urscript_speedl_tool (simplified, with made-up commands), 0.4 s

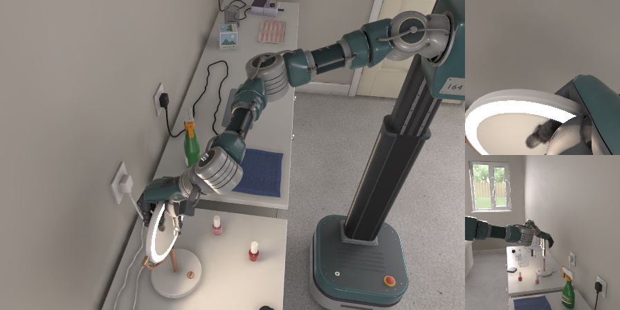R -170 698 472, -22 96 -14, -92 -16 35, 55, tips 15 -5 124, 22 64 129, 4 66 124, -14 62 119, -30 64 112. Camera 932, 0 71 70, 100 0 0

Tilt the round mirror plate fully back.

speedl(in_tool([0.000, 0.000, 0.000, 0.00, 0.00, 0.00]), a=5)
rq_move(141)
set_thumb([0.000, 0.000, 0.000])
set_index([0.000, -0.018, -0.006])
set_middle([0.001, -0.031, -0.009])
set_ring([0.004, -0.028, -0.009])
set_little([0.003, -0.007, -0.004])
